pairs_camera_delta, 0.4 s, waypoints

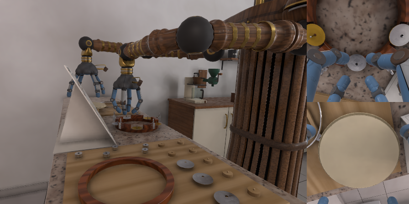R -394 -55 1079, -3 99 16, -65 10 -76, 195, tips 0 -110 179, 109 0 179, 0 109 179, -109 0 179. L -136 40 915, -3 99 16, -7 16 -98, 50, tips 0 34 179, 35 0 179, 1 -35 180, -34 0 179. Base. Camera 1121, 3 -99 -16

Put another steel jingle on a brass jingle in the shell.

R: position x=+0 y=+0 z=+0 rotation rx=+0.1 ry=+0.0 rz=+0.0 thumb thumb_x=+0 thumb_y=+0 thumb_z=+0 index index_x=+0 index_y=+0 index_z=+0 middle middle_x=+0 middle_y=+0 middle_z=+0 ring ring_x=+0 ring_y=+0 ring_z=+0 | L: position x=+68 y=-3 z=-137 rotation rx=-0.2 ry=+1.1 rz=-0.1 grip=+22 thumb thumb_x=+0 thumb_y=+11 thumb_z=+0 index index_x=+11 index_y=+0 index_z=+0 middle middle_x=-1 middle_y=-12 middle_z=-1 ring ring_x=-12 ring_y=+0 ring_z=+0 | base forward=+0 left=+0 turn_left=+0.0
